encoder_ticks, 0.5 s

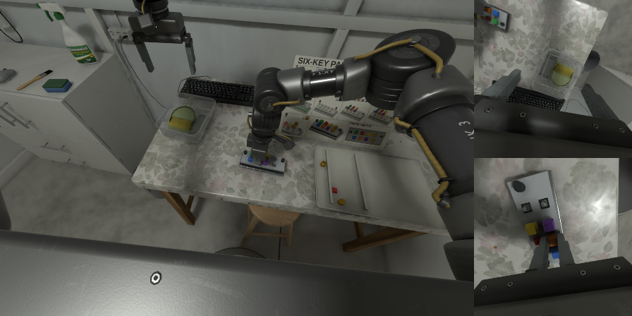R joints 95 3 -112 92 -68 4 98, 493 -34 54, 0 0 -100, -99 15 0, 17. L joints 129 18 -127 80 -75 40 145, 588 235 325, 0 0 -100, 0 100 0, 110. Torso joints 669. Base. Camera 121 7 603, 56 5 -83, 10 -100 0
3124,2080,777,3098,1271,2091,3164,17,3513,2255,608,2959,1195,2500,3700,110,669,0,0,2048

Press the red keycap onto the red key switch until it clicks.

3125,2075,776,3095,1267,2094,3165,32,3513,2256,609,2960,1196,2499,3700,110,669,0,0,2048
